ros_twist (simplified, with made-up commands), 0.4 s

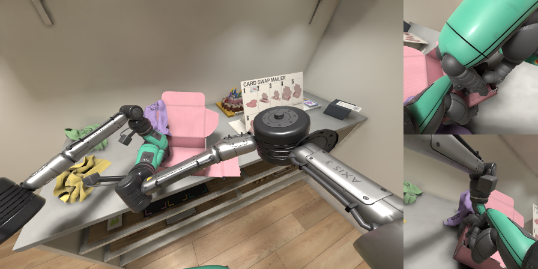R 487 152 86, 49 18 -85, 87 -16 47, 0, tips 21 44 80, 17 46 124, 6 44 74, -10 40 66, -22 39 60. L 540 142 27, 3 30 -95, 9 95 30, 24, tips 15 -28 123, 24 -68 125, 6 -66 125, -10 -43 56, -22 -42 51. Base. Head -6 33. Camera 148 -9 490, 75 -8 -66, -10 -99 1

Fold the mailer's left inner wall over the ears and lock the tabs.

right_twist: {linear: {x: 0.007, y: 0.008, z: 0.045}, angular: {x: 0.00, y: 0.00, z: 0.00}}
right_gripper: {position: 0.000}
right_thumb: {thumb_x: 0.000, thumb_y: 0.000, thumb_z: 0.000}
right_index: {index_x: 0.000, index_y: 0.003, index_z: 0.000}
right_middle: {middle_x: 0.000, middle_y: 0.000, middle_z: 0.000}
right_ring: {ring_x: 0.000, ring_y: 0.000, ring_z: 0.000}
right_little: {little_x: 0.000, little_y: 0.000, little_z: 0.000}
left_twist: {linear: {x: 0.001, y: 0.001, z: -0.002}, angular: {x: 0.00, y: 0.00, z: 0.00}}
left_gripper: {position: 0.010}
left_thumb: {thumb_x: -0.001, thumb_y: 0.016, thumb_z: 0.004}
left_index: {index_x: -0.001, index_y: -0.008, index_z: 0.002}
left_middle: {middle_x: 0.001, middle_y: -0.012, middle_z: 0.005}
left_ring: {ring_x: 0.000, ring_y: 0.000, ring_z: 0.000}
left_little: {little_x: 0.000, little_y: 0.000, little_z: 0.000}
cmd_vel: {linear: {x: 0.000, y: 0.000}, angular: {z: 0.000}}
head: {pan: 0.00, tilt: 0.00}
